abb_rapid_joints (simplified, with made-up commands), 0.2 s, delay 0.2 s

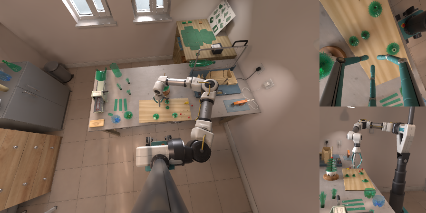R joints 94 27 -111 95 -89 71 125, 486 -30 145, 1 0 -100, -53 85 -1, 31, tips 0 -22 199, 19 11 200, -18 11 199. Torso joints 417. Base. Camera 43 -10 1157, 37 -2 -93, -7 -100 0
MoveAbsJ [94.2,26.6,-111.0,94.5,-89.0,70.6,125.4], v10, fine, tool0;
g_MoveTo 30.6;
Set_thumb [0.0,-21.8,199.4];
Set_index [19.0,11.2,199.7];
Set_middle [-18.4,10.7,199.4];
Set_torso [416.9];
Set_base [0.0,0.0,0.0];

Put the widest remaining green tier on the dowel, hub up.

MoveAbsJ [89.1,21.8,-113.9,103.2,-97.7,66.8,141.3], v300, fine, tool0;
g_MoveTo 30.3;
Set_thumb [0.0,-21.1,199.3];
Set_index [18.9,11.0,199.7];
Set_middle [-17.7,10.6,199.3];
Set_base [0.0,0.1,0.0];
